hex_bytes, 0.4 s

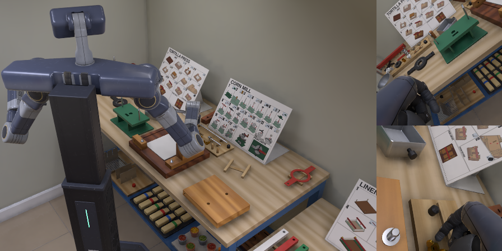R 22 1145 1719, 0 100 0, 2 0 100, 13, tips 15 27 124, 15 66 125, 7 44 74, -10 40 66, -21 39 60. L -693 965 1668, 0 100 0, -78 0 -63, 9, tips 18 -30 107, 18 -64 108, 7 -44 74, -10 -40 66, -21 -39 60. Base. Camera 1172, 1 54 84, 100 -1 0

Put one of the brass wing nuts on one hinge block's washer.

800800800800800800F7680182E80F8117B2804800800800800800800800800800800800800800800800E71800800800800800800800800800800800800800800800800800800
